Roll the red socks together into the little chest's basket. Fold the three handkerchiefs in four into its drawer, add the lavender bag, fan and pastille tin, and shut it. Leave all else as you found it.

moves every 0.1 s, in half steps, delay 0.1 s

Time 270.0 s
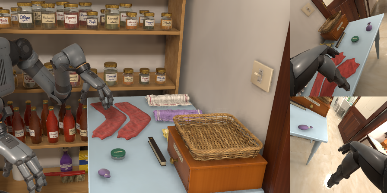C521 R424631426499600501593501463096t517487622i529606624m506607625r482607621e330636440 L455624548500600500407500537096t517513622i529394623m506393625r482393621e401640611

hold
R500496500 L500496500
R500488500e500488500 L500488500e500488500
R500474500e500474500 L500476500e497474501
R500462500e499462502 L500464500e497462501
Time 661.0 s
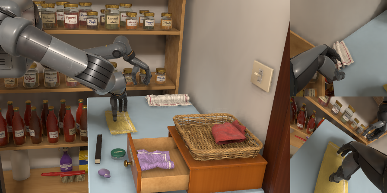C521 R474647572500600502505498600079t517499623i528594625m506595625r483595621e469565464 L502625627500600500404500471040t516481623i526425625m506424625r485424621e390596619

R498516499t500499500i500501500m500501500r500501500
R500516500
R500516500
R500518500
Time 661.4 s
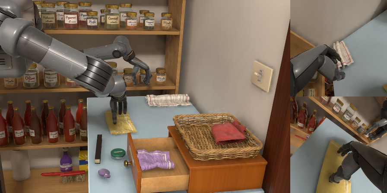C521 R473650572500600502505498600082t517497623i528596625m506596625r483596621e468567464 L502625627500600500404500471040t516481623i526425625m506424625r485424621e390596619

R500516500m500501500
R500512500
R500508500
R500506500
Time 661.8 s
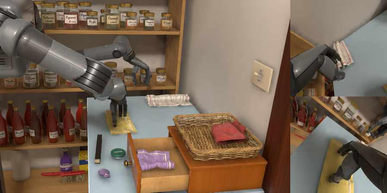C521 R473653572500600502505498600083t517497623i528596625m506596625r483596621e467569465 L502625627500600500404500471040t516481623i526425625m506424625r485424621e390596619

hold
L500500500
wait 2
R499506497500504500500t501501501
R499506497500508500500
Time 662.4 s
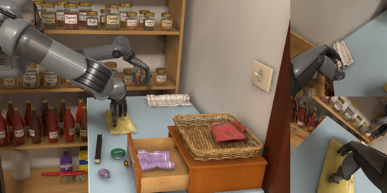C521 R473653572500600501505499600083t516497623i528596625m506596625r483596621e467569466 L502625627500600500404500471040t516481623i526425625m506424625r485424621e390596619

R499506497502512501500
R496506498502516501500
R495506498500520500500
R495506498502522501500t502501500i500499500r500499500
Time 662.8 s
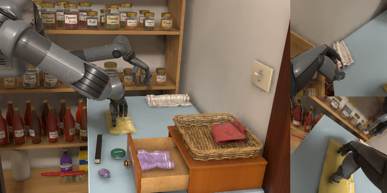C521 R473653572500600501513499599083t515496624i528596625m506597625r483596621e465573464 L502625627500600500404500471040t516481623i526425625m506424625r485424621e390596619

R496506498502520501500t502505501i500497501m500499500r500495500
R496506498502520501500t502509502i500495501m500497500
R494506499502520501500t502510502i500495501r500496500
R494506499500522500500t502508501e480526496
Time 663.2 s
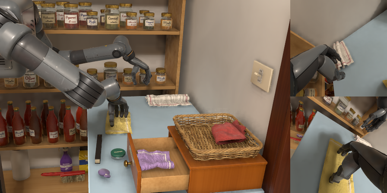C521 R473653572500600501528499596081t515497624i528593625m506596625r483592621e461579462 L502625627500600500404500471040t516481623i526425625m506424625r485424621e390596619

R494506499501524498500
R494508499503524499500r500499500
R492508499502524501500t502501500i500500499
R492508499502524501500t502499500i500501499r500498500
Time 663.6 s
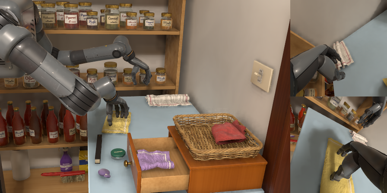C521 R472653572501600501543499590073t514503624i527590626m506594625r483591621e457584462 L502625627500600500404500471040t516481623i526425625m506424625r485424621e390596619

R494506499503524499500
R494506499503524499500r500498500
R495506498503524499500t503499500i500501500
R495506498500524500500t503499500
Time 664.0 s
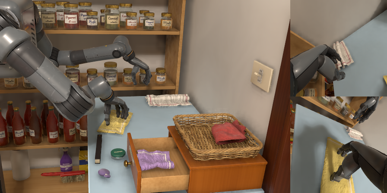C521 R471652572501600501558499582075t514501624i528591625m506594625r484589621e453589462 L502625627500600500404500471040t516481623i526425625m506424625r485424621e390596619

R493506497500524500500t503498500
R495506498501524498500e482516507
R495506498501524498500
R495506498503524499500i500501500
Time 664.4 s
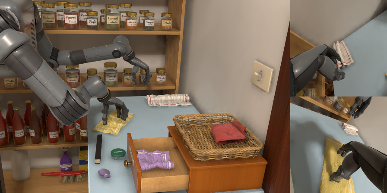C521 R470652572501600501571499571077t515500624i528592625m506594625r484588621e449593464 L502625627500600500404500471040t516481623i526425625m506424625r485424621e390596619

R495506496503524499500
R493506497500524500500
R493506497500526500500
R495506498501526498500
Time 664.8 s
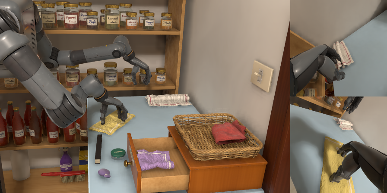C521 R469652571501600501582499557078t515499624i528592625m506594625r484588621e445596466 L502625627500600500404500471040t516481623i526425625m506424625r485424621e390596619

R495506498501524498500
R495506496501524498500e485508513
R495506496501524498500
R495506496501524498500
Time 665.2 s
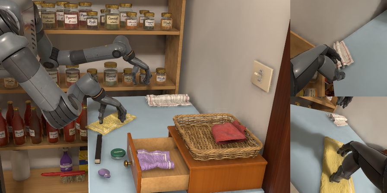C521 R468652571501600501591499542078t515499624i528592625m506594625r484588621e441599469 L502625627500600500404500471040t516481623i526425625m506424625r485424621e390596619

R495506496500524500500
R495506496500524500500
R495504496501524498500
R496504494501524498500t501500500
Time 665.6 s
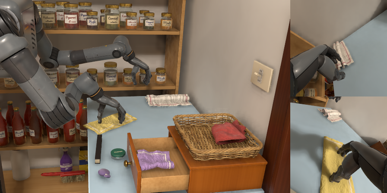C521 R467652570501600500597499526078t516499624i528592625m506594625r484588621e438600473 L502625627500600500404500471040t516481623i526425625m506424625r485424621e390596619

R495506496501524498500
R495504496499524497500
R495504496498522499500
R495506496500520500500
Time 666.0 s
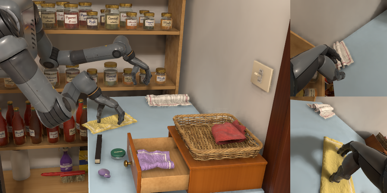C521 R467652569501600500600499509078t515499624i528592625m506594625r484588621e434602476 L502625627500600500404500471040t516481623i526425625m506424625r485424621e390596619

R495504496501520498500
R496504494499520497500e492502514
R496504494501520498500
R498504495500518500500
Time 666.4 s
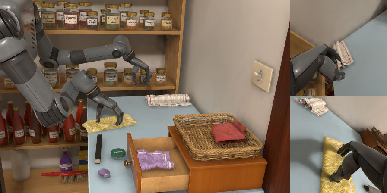C521 R466652568501600500600499495078t515499624i528592625m506594625r484588621e431603479 L502625627500600500404500471040t516481623i526425625m506424625r485424621e390596619

R497504497498516499500
R497504497499514497500
R497504497501512498500e501498507
R499504497
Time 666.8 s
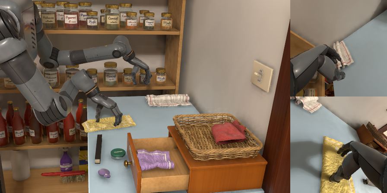C521 R465652568501600500599499484078t515499624i528592625m506594625r484588621e429603482 L502625627500600500404500471040t516481623i526425625m506424625r485424621e390596619

hold
R501504498498502499500
hold
hold
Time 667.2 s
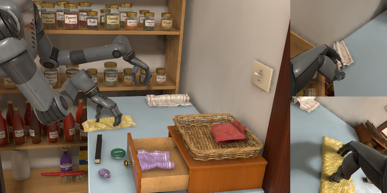C521 R465652567501600500598499480078t516498624i528592625m506594625r484588621e430603482 L502625627500600500404500471040t516481623i526425625m506424625r485424621e390596619

R499504497500504500500e508496501
R497504497500510500500e509494504
R495504496501512498500e508494506
R493504497501510498500
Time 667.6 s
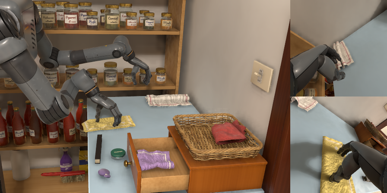C521 R465652567501600500597499477078t516499624i528592625m506594625r484588621e431602483 L502625627500600500404500471040t516481623i526425625m506424625r485424621e390596619

R493500497498508499500i500501500m500501500r500502500e507496503
R495494498t501499500m500500499r499506500e513494501
R498482499t501500500i500502500m500501500e512494499
R496474498t500501500i500499500m500499500r500503500
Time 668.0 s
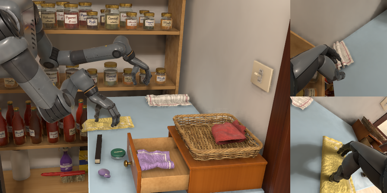C521 R464652567501600499596499471078t517499624i528593625m506594625r484590621e433601484 L502625627500600500404500471040t516481623i526425625m506424625r485424621e390596619

R492480499t500502500i500499500r500496500
R484492497501498498500t500506501i500496500m500497500
R472498494500494496500t500503500i500498500m500497500r500498500
R458502490500490496500t500501500i500499500m500499500r500499500
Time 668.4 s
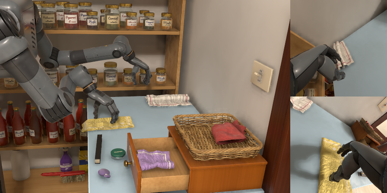C521 R462648566502600499596498471076t517500624i528593625m506594625r483591621e433601483 L502625627500600500404500471040t516481623i526425625m506424625r485424621e390596619

R446504489499486493500t500504500i500498500m500498500
R439504488499482493500t500500499i500496500m500495500r500497500e494506480
R438504488498480490500t500502499e498504479
R441506489498480490500t500502499i500496500m500495500r500496500
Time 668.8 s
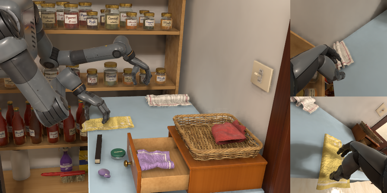C521 R451648564507600499598493482068t517505624i527589625m506590625r484589621e431603479 L502625627500600500404500471040t516481623i526425625m506424625r485424621e390596619

R449506491498478490500t500504500
R460506491499478488500t500504500r500497500
R476506496499482487500m500498500
R488508497501484483500t500503500i500499500m500499500
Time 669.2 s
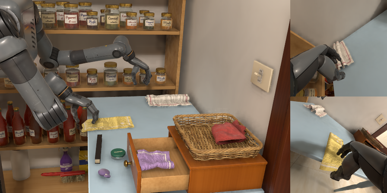C521 R440649562516599500599484498061t517508624i527585625m506585625r484585621e431604475 L502625627500600500404500471040t516481623i526425625m506424625r485424621e390596619

R495512498502486477500t500507500i500496500m500498500
R497514497504486471500t500501500i500500499m500499500
R496516494506486468500t500505500i500498500m500498500e496502494
R497518492505486465500t500498500m500499500r500499500e480512487
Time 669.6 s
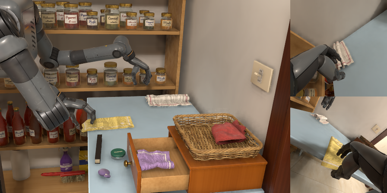C521 R439651562529596503595471507055t517512624i527583625m506584625r484584621e432603474 L502625627500600500404500471040t516481623i526425625m506424625r485424621e390596619

R496520494504486467500i500499500e473514486
R496520494506486468500e477512488
R498520495506486472500e479510488
R498518495504488476500e479510488
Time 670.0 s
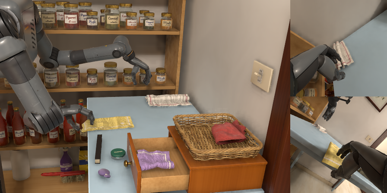C521 R439655561554583512582445515055t517511624i527582625m506583625r484583621e428605472 L502625627500600500404500471040t516481623i526425625m506424625r485424621e390596619

R500512496502492481500e482508492
R503508497501496487500e486504496
R513506501501498494500e492502499
R522504505502500496500e496502498
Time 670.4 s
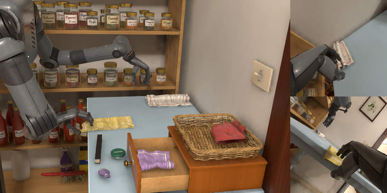C521 R440657560565574517572433519055t517511623i527583624m506583625r484583621e424607470 L502625627500600500404500471040t516481623i526425625m506424625r485424621e390596619

R516504503e498502499
hold
R500500500
hold
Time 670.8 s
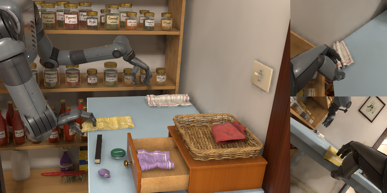C521 R443658561566573517571432519055t517511623i527583624m506583625r484583621e423607470 L502625627500600500404500471040t516481623i526425625m506424625r485424621e390596619

R502500501
R512500503
R522500505501500498500t500501500i500499500r500498500
R518500504t500505500i500497500m500498500
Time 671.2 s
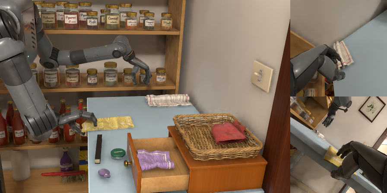C521 R444658561566573517570431518055t517511623i527583624m506583625r484583621e424607470 L502625627500600500404500471040t516481623i526425625m506424625r485424621e390596619

Rt500502500i500498500
R500494500t500503500m500499500r500498500
R494490499499500502500t500506500i500496500m500498500r500496500
R492486499t500499500i500500501m500499500
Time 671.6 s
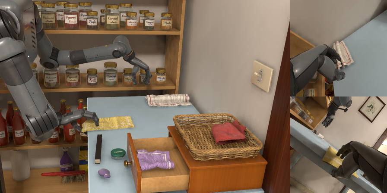C521 R446657562567573518570431518051t517514624i527581624m506581625r484581621e425607470 L502625627500600500404500471040t516481623i526425625m506424625r485424621e390596619

R493486497499500502500t500503500i500498500m500498500r500496500
R493486497499500502500t500501500i500498500m500498500
R494488499498500504500t500501500i500499500m500499500r500496500
R496490500t500505500i500497500m500498500r500496500
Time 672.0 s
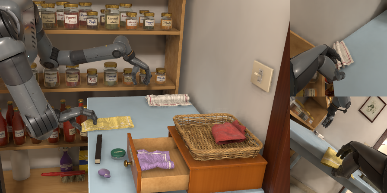C521 R444655561565574517571433519045t517517624i526578625m506579625r485577621e425607469 L502625627500600500404500471040t516481623i526425625m506424625r485424621e390596619

R498492499500500504500t500504500i500495500m500495500r500495500
R498492499
R498492499498500504500t500504500i499495500m500495500r500496500
R500494500498500504500i500495500m500495500
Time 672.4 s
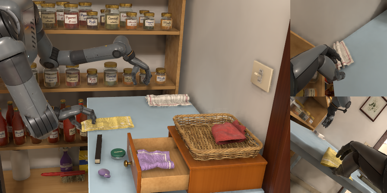C521 R443653561563576517573435519037t517520624i526573625m506575625r485572621e425607468 L502625627500600500404500471040t516481623i526425625m506424625r485424621e390596619

R500494500498500504500t500504500i499495500m500495500r500496500
R500492500498500504500t500504500i500496500m500495500
R500492500500500504500t500501500i500498500m500499500r500495500
R502494501500500504500t500506499i500496499m500498499r500495500
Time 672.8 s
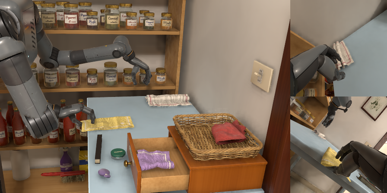C521 R443652561561578516575437520027t517525624i525568625m506569625r486568621e426607467 L502625627500600500404500471040t516481623i526425625m506424625r485424621e390596619

R502494501498500504500t499504500i500495500m500495500
R502494501498500505500m500495500
R502494501t500503500i500496500m500496500r500497500
R500498500500500504500t500504500i500496500m500495500
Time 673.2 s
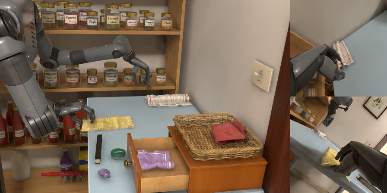C521 R444650561558580515578440521019t517529624i525563625m506565625r486563621e426607466 L502625627500600500404500471040t516481623i526425625m506424625r485424621e390596619

Rt500504500i500495500m500495500r500496500
R498500499499500502500t500504500m500495500
R498500499499500502500t500504500i500495500m500495500r500495500
R498500499t500504500i499495500m500495500r501494500
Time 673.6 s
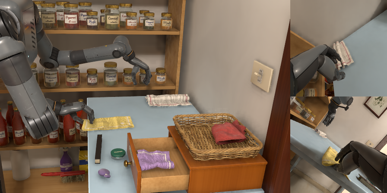C521 R443650561556581515579442521009t517533624i525558625m506559625r486559621e426607466 L502625627500600500404500471040t516481623i526425625m506424625r485424621e390596619

R496502498t500504500i499494500m500495500r501494500
Rt500504500i499494500m500495500r501494499
Rt500505500i499494499m500495500r501494499
Rt500505500i500495499m500495500r500495500
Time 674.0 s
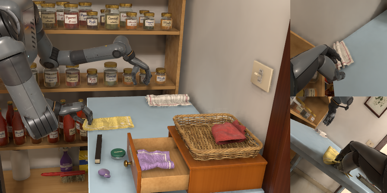C521 R443651561556582515579442521000t517537624i524552625m506553625r487552621e426607466 L502625627500600500404500471040t516481623i526425625m506424625r485424621e390596619

Rt500506500m500495500
hold
Rt501508498i500494498m500497499
Rt502513496i499491497m500495498
Rt502516495i499490496m500494497
